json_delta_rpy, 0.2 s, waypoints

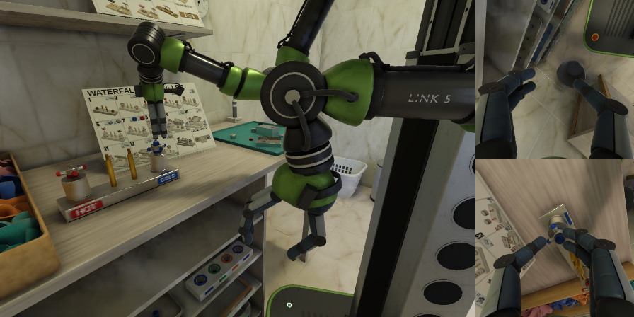R 567 -66 149, 1 1 -100, -59 81 0, 25, tips 0 -22 146, 12 20 147, -12 21 147. L 210 221 52, 37 -1 -93, -93 0 -37, 60, tips 0 39 145, 12 -38 146, -12 -38 146. Base. Camera 193 521 314, 21 -91 -36, -98 -22 -2

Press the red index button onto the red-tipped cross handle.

{"right": {"position": {"x": -32.4, "y": -61.3, "z": 0.9}, "rotation": {"roll": -0.2, "pitch": 0.5, "yaw": -8.8}, "thumb": {"thumb_x": 0.0, "thumb_y": -0.2, "thumb_z": 0.0}, "index": {"index_x": 0.0, "index_y": -0.1, "index_z": 0.0}, "middle": {"middle_x": 0.0, "middle_y": 0.5, "middle_z": 0.0}}, "left": {"position": {"x": -0.2, "y": -0.3, "z": 0.1}, "rotation": {"roll": 0.1, "pitch": 0.0, "yaw": 0.0}, "grip": 0.48, "thumb": {"thumb_x": 0.0, "thumb_y": 0.4, "thumb_z": -0.1}, "index": {"index_x": 0.0, "index_y": -0.8, "index_z": 0.0}, "middle": {"middle_x": 0.0, "middle_y": -0.8, "middle_z": 0.0}}}
